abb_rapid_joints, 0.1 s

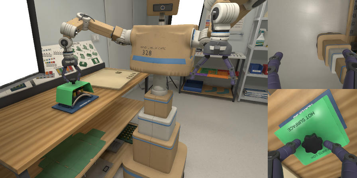R joints -47 127 37 94 -71 23 158, 381 -467 169, -1 0 -100, 82 -57 -1, 49, tips 0 -33 146, 0 32 146. L joints 144 35 -134 100 -75 39 -126, 389 332 285, 0 0 -100, 0 -100 0, 126, tips 0 75 146, 0 -74 147. Torso joints 497. Base. Camera 1048 320 485, -82 -42 -38, -45 89 -2
T_ROB_R: MoveAbsJ [-46.7,127.2,36.6,93.7,-71.2,22.8,157.7], vmax, fine, tool0;
T_ROB_R: g_MoveTo 49.0;
T_ROB_R: Set_thumb [0.0,-33.4,146.4];
T_ROB_R: Set_index [0.0,32.2,146.1];
T_ROB_L: MoveAbsJ [144.0,34.8,-133.7,100.0,-74.9,38.9,-126.1], vmax, fine, tool0;
T_ROB_L: g_MoveTo 126.1;
T_ROB_L: Set_thumb [0.0,74.6,146.0];
T_ROB_L: Set_index [0.0,-74.0,146.6];
Set_torso [497.2];
Set_base [0.0,0.0,0.0];

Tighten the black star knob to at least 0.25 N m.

T_ROB_R: MoveAbsJ [-45.9,127.3,35.5,94.5,-70.3,22.6,150.3], vmax, fine, tool0;
T_ROB_R: g_MoveTo 49.7;
T_ROB_R: Set_thumb [0.0,-33.6,146.4];
T_ROB_R: Set_index [0.0,32.7,146.1];
